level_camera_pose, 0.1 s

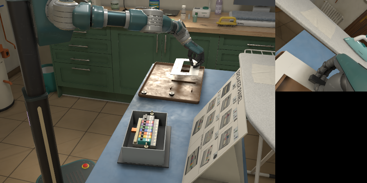R 309 608 1408, 0 100 0, 97 0 -26, 9, tips 15 33 124, 24 57 125, 6 57 124, -10 40 57, -21 40 52. Base. Camera 695, 0 48 88, 100 1 0
R577652602500600500597500474009t500500500i500500500m500500500r500500500l500500500 B500500500

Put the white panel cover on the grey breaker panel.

R575643597500600500596500474000t502520493i498491497m499492496r500502499l500500499
